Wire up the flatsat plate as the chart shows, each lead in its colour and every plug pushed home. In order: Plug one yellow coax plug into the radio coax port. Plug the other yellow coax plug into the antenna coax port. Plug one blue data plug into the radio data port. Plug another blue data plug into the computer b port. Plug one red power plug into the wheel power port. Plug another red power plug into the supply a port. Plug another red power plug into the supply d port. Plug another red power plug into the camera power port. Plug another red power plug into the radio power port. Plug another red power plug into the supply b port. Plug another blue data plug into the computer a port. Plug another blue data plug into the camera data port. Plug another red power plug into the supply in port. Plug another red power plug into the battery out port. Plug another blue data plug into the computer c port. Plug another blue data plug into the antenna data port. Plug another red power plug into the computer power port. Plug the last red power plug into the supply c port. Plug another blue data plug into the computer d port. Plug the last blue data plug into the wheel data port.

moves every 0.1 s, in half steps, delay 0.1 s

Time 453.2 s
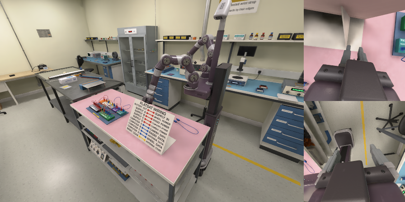C528 R615619658500600501564499577094e643519610 L474660499459582459429500571024e529551525

B469499500
B477500500
B485500500
B492500500
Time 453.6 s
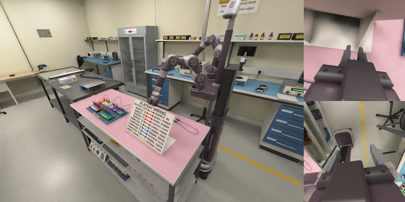C528 R626619649500600501564499577094e654519601 L485659490459582459429500571024e539551516

hold
hold
hold
hold
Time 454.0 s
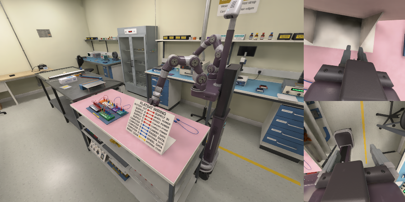C528 R627619648500600501564499577094e655519600 L486660489459582459429500571024e541551515

hold
L506498499500500500527
L512498501
L522500501502502501500
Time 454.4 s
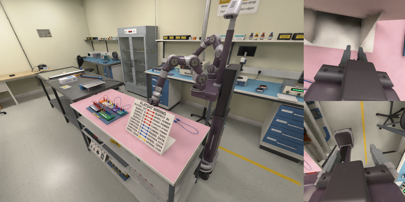C528 R627619648500600501564499577094e655519600 L486660489459582459429500571029e541551515

L540504503505502504500
L558508504508502503500
L568512507515500504500
L571514506522498504500
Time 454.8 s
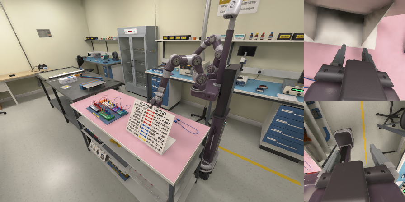C528 R627619648500600501564499577094e655519600 L493661490458582462430497572051e546550514

L572514507530492503500
L570514511533490503500
L557512508530488500500
Re500498500 L541508509527488501500e562514492
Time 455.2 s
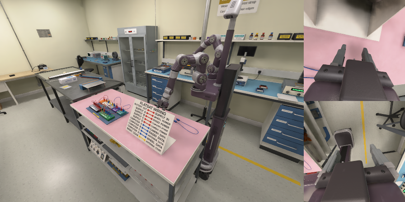C528 R627619648500600501564499577094e655519600 L508664491456587477428481566051e560551510

Re500496500 L534506506523488500500e549512495
L533506503521488499500e527502491
Re501502498 L542506504530484497500e481478468
L557510511542474497500
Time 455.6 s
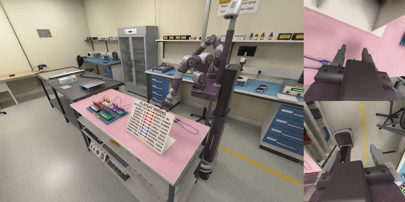C528 R627619648500600501564499577094e655518600 L516666492458590489422470556051e571553509

L566514515555466494500
L568512517562460495500
L569512518566454493500
L569510518569452489500
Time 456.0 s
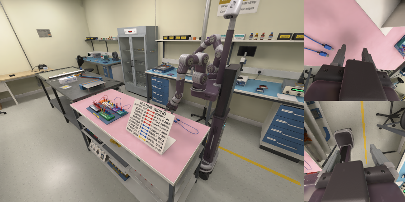C528 R627619648500600500564500577094e655519600 L529668494460591512412458523051e561548493

L569508518571450489500
L569506515571450489500
L566504513571452489500
L563504513570456488500
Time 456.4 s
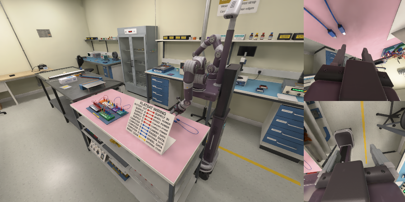C528 R627619648500600500564500577094e655519600 L544671497457580542410468470051e566556467

L556510515561464489500
L542520514547474491500
L525526514529486495500
L509528512514494498500
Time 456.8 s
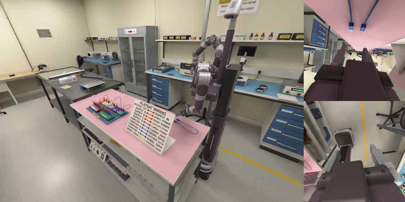C528 R627619647500600501564500577094e655519600 L557673500449561561421495439051e582572449

L498522509
L496512505
L498504503
L500502503
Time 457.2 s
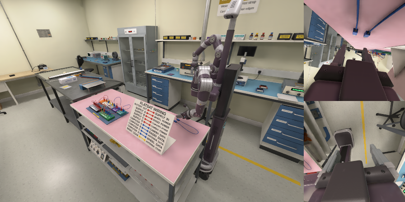C528 R627619648500600501564499577094e655519600 L557678501448557563423500436051e584579447

hold
hold
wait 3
L498498503
L498500503
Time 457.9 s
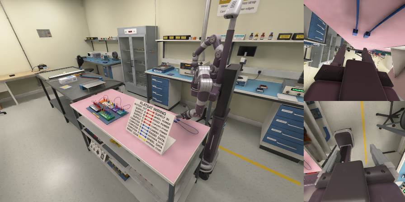C528 R627619648500600501564499577094e655519600 L557678501448557563423500436051e584579447

hold
hold
hold
L502512504501500498475
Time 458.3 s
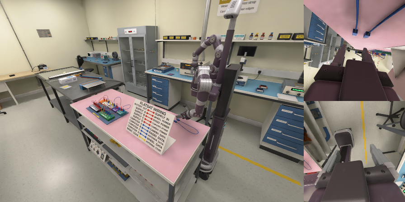C528 R627619648500600501564499577094e655519600 L557679501448557563423500436051e583580447

L501526508
L500540510
L500548510
L500542510498500499500
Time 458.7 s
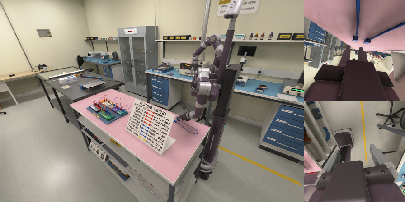C528 R627619648500600501564499577094e655519600 L557685503448557564423501437026e583585447

L500530507
L500518503
L500512500
hold
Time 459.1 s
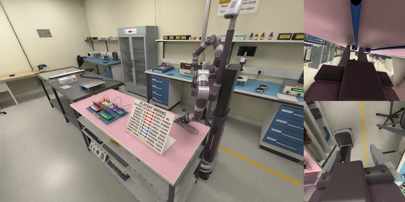C528 R627619648500600501564499577094e655519600 L557691504448557564423501437026e582593447

hold
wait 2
L502500501
L503498500498500499474
hold
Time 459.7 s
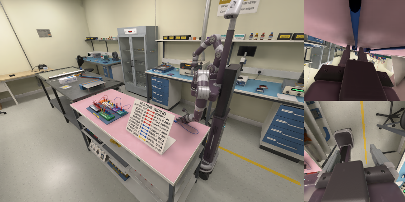C528 R627619648500600501564499577094e655519600 L557691504448557564423500437026e582593447

hold
hold
L500496503
L500488503
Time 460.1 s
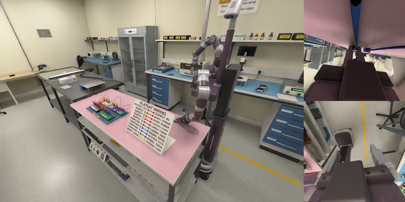C528 R627619648500600501564499577094e655519600 L557691503448558563423500437014e583593447

L502478501e501476506
Re498496503 L502462501e502462507
L499452502
L500456503
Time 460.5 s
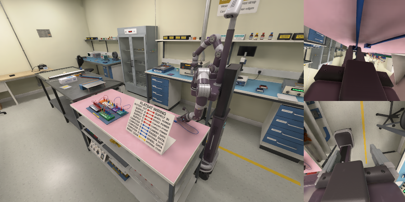C528 R627619648500600501564499577094e655518601 L557687503448558563423500437014e583587448

L500468503
hold
L499494502
hold
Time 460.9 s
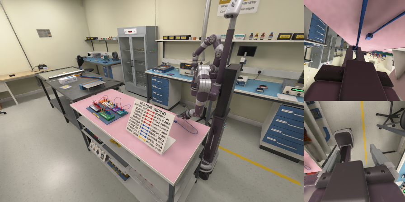C528 R627619648500600501564499577094e655518601 L557680504448558563423500437014e583581448

hold
hold
B506500500
B516500500
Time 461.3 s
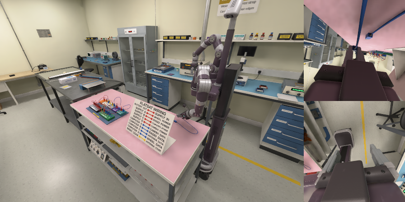C528 R627619648500600501564499577094e655518600 L557680504448558563423500437014e583581448

B528500500
B539500500
B549500500
B556501500
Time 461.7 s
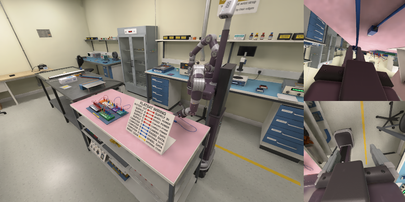C528 R617619656500600501564499577094e646519608 L547680512448557563423500437014e574581455

B562501500
B565500500
L502500501 B567500500
B566500500
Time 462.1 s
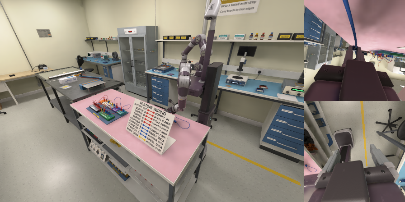C528 R596619673500600501564499577094e627518624 L527680529448558563423500437014e555581472

B564500500
B559500500
B551501500
B542501501
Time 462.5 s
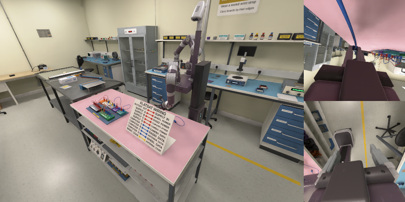C528 R576619691500600500564499577094e606518641 L506680547448558563423500437014e534581489

B532500501
B521500500
B510500499
hold
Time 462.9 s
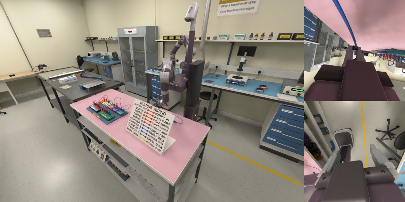C528 R566619698500600500564499577094e595518650 L497680554448558563423500437014e524581498

hold
hold
hold
hold
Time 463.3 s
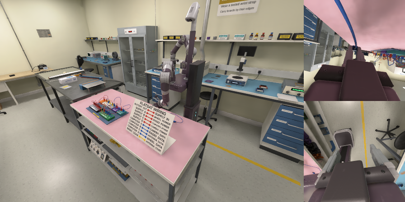C528 R567619698500600501564499577094e595518651 L497680554448557563423500437014e523581498

hold
hold
hold
L494490498493502502500
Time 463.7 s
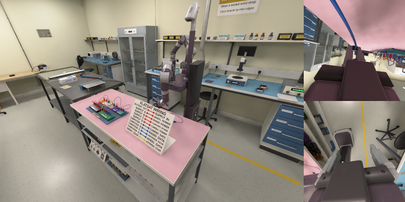C528 R567619698500600501564499577094e595518651 L497680554448558563423500437014e523581498

L482478494481504505500
L466464489463510509500
L454450485447520513500
L447442480435532513500
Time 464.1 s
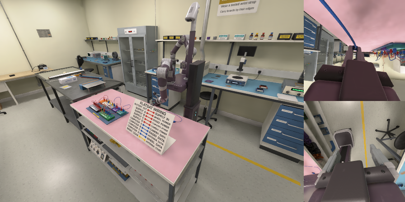C528 R567619698500600501564499577094e595518651 L492674552449567554419485443014e517572503

L444440477426538514500
L443440476422544516500
L439444474421548515500
L432458471425548513500
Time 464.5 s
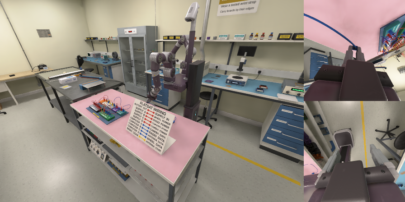C528 R566619698500600501564499577094e595518651 L479662547453584526412455486014e506547527

L423474466427546510500
L415488463430544507500
Re500498500 L410494464433540502500e501520568
Re499496502 L411496465438532498500e487526550
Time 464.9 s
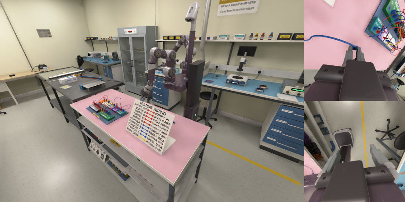C528 R567619698500600501564499577094e595518651 L462657540451587496419457540014e506540549

L413496469444526497500e460522532
Re499500502 L413494469449520494500e433518519
L411496465452514491500e417518517
Re502504497 L411498465456508489500
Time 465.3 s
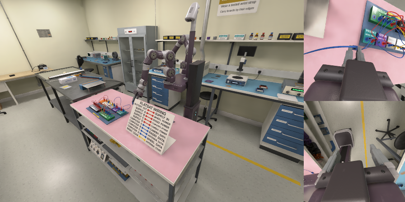C528 R567619698500600501564500577094e595518651 L443656534452583472428481567014e498544557

L413498466462504491500
L414500467470498490500
L414496467477496490500
L415500470486494492500
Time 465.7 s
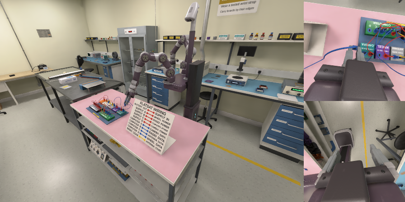C528 R566619698500600501564500577094e595518651 L424656528458578453429503570014e482549560

L416504471495492494500
L415510473502492497500
L414516474507496498500
L418522475512498501500
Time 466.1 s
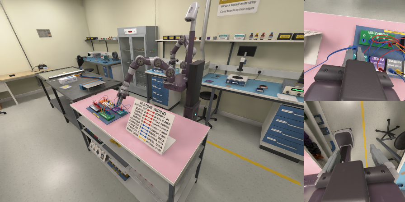C528 R566619698500600501564500577094e595518651 L405658524464579450426508566014e470557559

L424528477514500505500
L445538480511502506500
L465548486508502506500
L486548489
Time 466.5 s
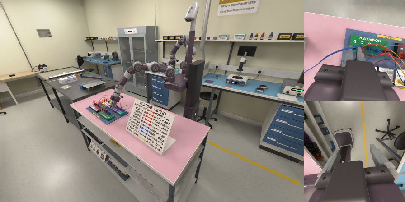C528 R566619698500600501564499577094e595518651 L390665521462582457426502568014e464570556

L500540490
L506526492
L506512495
L505504496
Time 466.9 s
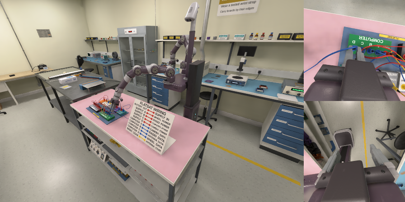C528 R566619698500600501564499577094e595518651 L389672520461582458426500568014e462579554

hold
hold
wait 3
L506496499
hold
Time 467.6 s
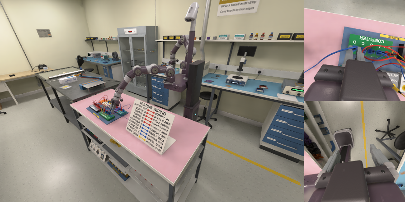C528 R566619698500600501564499577094e595518651 L389673519461582458426500567014e462579554

hold
hold
L501506498
L501516498
L501518498
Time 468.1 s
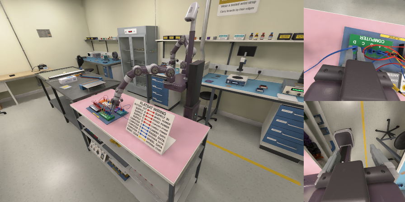C528 R566619698500600501564499577094e595518651 L389673519461582458426500567014e462580554

L501514498
L503508500
L504506501
L503508500
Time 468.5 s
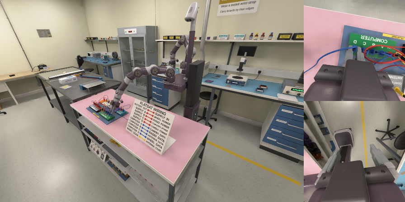C528 R566619698500600501564499577094e595518651 L389677519461582458426500567014e462583554

L503510500
hold
hold
hold
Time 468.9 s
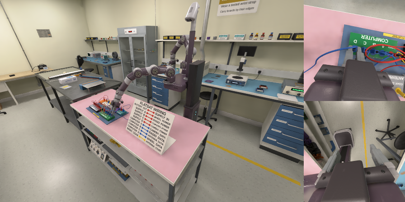C528 R567619698500600501564500577094e595518651 L389678519461582458426500567014e462585554

hold
L503508500
L503516500
L503520500
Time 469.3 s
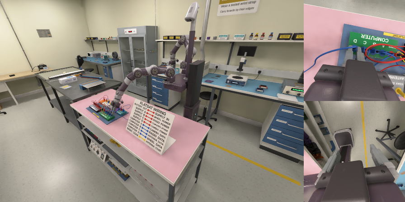C528 R567619698500600501564499577094e595518651 L389679519461582458426500568014e462585554

L503518500
hold
hold
hold
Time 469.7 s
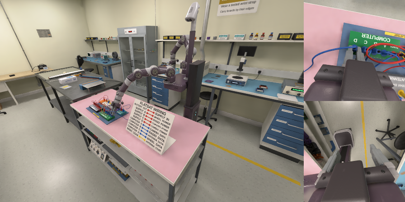C528 R567619698500600501564500577094e595518651 L389681519461581457426500567014e462588554

hold
L501510498
L501512498
hold
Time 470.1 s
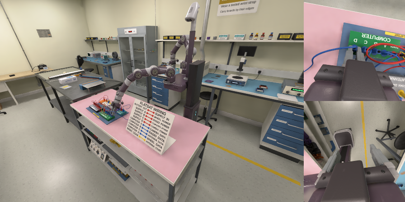C528 R567619698500600501564500577094e595518651 L389681519461581457426500567014e462588554

hold
L501506498
L503502500501500498514
L503500500501500498512
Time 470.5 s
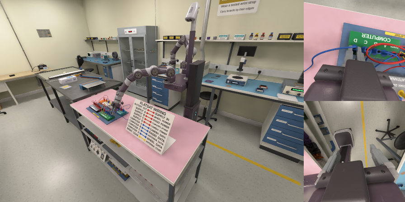C528 R567619698500600501564500577094e595518651 L389681519461582457426500567014e462588554

hold
hold
L504494501
L506486505
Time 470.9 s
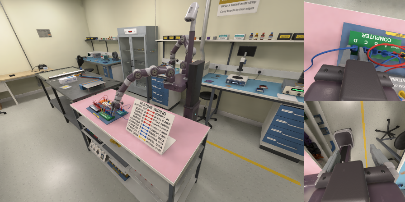C528 R566619698500600501564499577094e595518651 L389681519462582458426500567026e462587554

L511476509
L518462516
L525450524
L531442529
